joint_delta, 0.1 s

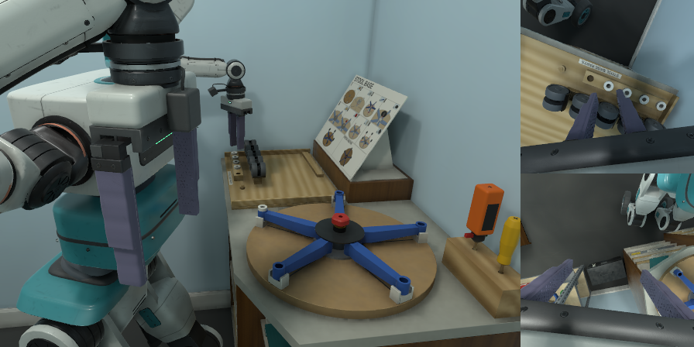R joints 149 70 -108 116 -54 115 -129, 300 -330 1123, 0 0 -100, 0 100 0, 128. L joints 80 136 -83 113 97 -87 27, 115 603 906, 1 -1 -100, -77 64 -1, 35. Torso joints 316. Base. Camera 481 -667 1350, -20 90 -39, 98 22 0

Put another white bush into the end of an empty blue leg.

R499502499503498499500500 L519496411505450569505500 T502 B500500500
